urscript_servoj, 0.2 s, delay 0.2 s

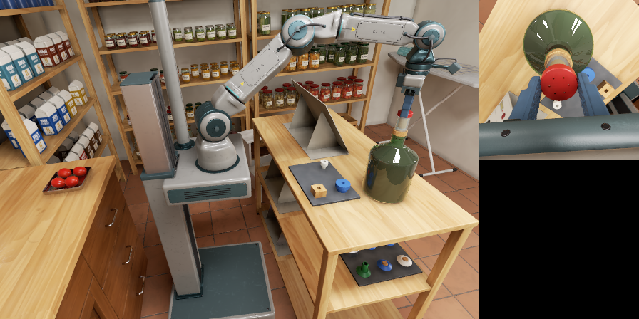R joints -11 46 -40 59 27 83 18, 683 -89 1130, 0 -1 -100, -65 -76 1, 42. Torso joints 566. Base. Camera 100 -857 1488, 4 85 -53, 99 -9 -6
servoj([-0.1892, 0.7988, -0.6917, 1.0303, 0.4720, 1.4549, 0.3101])
rq_move(158)
set_torso([0.566])
set_base([0.000, 0.000, 0.0000])

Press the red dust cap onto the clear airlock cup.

servoj([-0.1886, 0.8189, -0.6843, 1.0409, 0.4718, 1.4372, 0.3099])
rq_move(182)
set_base([0.000, 0.000, -0.0001])
